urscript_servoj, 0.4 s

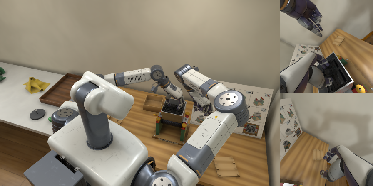R joints 110 12 -112 78 92 -109 145, 586 -120 1026, 0 0 -100, 6 -100 0, 35, tips 15 22 125, 24 72 125, 6 72 126, -10 41 66, -21 39 60. L joints 77 30 -73 83 90 -64 -28, 611 45 957, 6 2 -100, -26 96 0, 36, tips 15 -21 124, 24 -73 125, 6 -73 125, -10 -40 64, -22 -40 58. Torso joints 670. Base. Camera -201 -365 1780, 61 49 -63, 60 -80 -3
servoj([1.9231, 0.2117, -1.9539, 1.3603, 1.6142, -1.8978, 2.5259]) # right
rq_move(162) # right
set_thumb([0.015, 0.022, 0.125]) # right
set_index([0.024, 0.072, 0.125]) # right
set_middle([0.006, 0.072, 0.126]) # right
set_ring([-0.010, 0.041, 0.066]) # right
set_little([-0.021, 0.039, 0.060]) # right
servoj([1.3455, 0.5229, -1.2742, 1.4466, 1.5784, -1.1132, -0.4841]) # left
rq_move(159) # left
set_thumb([0.015, -0.021, 0.124]) # left
set_index([0.024, -0.073, 0.125]) # left
set_middle([0.006, -0.073, 0.125]) # left
set_ring([-0.010, -0.040, 0.064]) # left
set_little([-0.022, -0.040, 0.058]) # left
set_torso([0.670])
set_base([0.000, 0.000, 0.0000])

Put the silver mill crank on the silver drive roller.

servoj([1.9235, 0.2121, -1.9537, 1.3617, 1.6145, -1.8980, 2.5269]) # right
set_thumb([0.015, 0.021, 0.125]) # right
set_index([0.024, 0.072, 0.126]) # right
set_middle([0.006, 0.072, 0.125]) # right
servoj([1.3742, 0.5371, -1.2525, 1.4609, 1.6029, -1.1543, -0.4831]) # left
set_ring([-0.010, -0.040, 0.066]) # left
set_base([0.000, 0.000, 0.0004])
